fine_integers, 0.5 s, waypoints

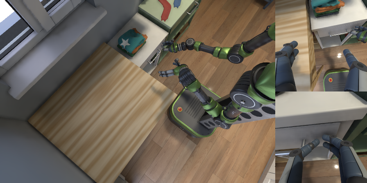R 619 -127 630, 84 -1 -54, -1 -100 0, 7, tips 0 -13 145, 12 11 146, -12 11 147. L 438 145 862, 67 0 -74, -20 -96 -18, 122, tips 0 70 145, 12 -69 146, -12 -69 146. Base. Camera 331 668 1918, 15 -24 -96, -79 -61 3
61855,-12719,62975,27492,-84,15103,677,0,-1259,14512,1151,1111,14562,-1152,1144,14674,43803,14494,86185,-28152,3926,-10802,12220,0,7017,14532,1152,-6912,14643,-1151,-6914,14639,0,0,0

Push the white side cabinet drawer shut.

62358,-12576,63143,27520,-49,15084,823,0,-1286,14522,1151,1371,14843,-1151,1180,14687,43854,14511,86160,-28147,3926,-10809,12248,0,7024,14527,1151,-6904,14651,-1152,-6858,14651,12,3,2
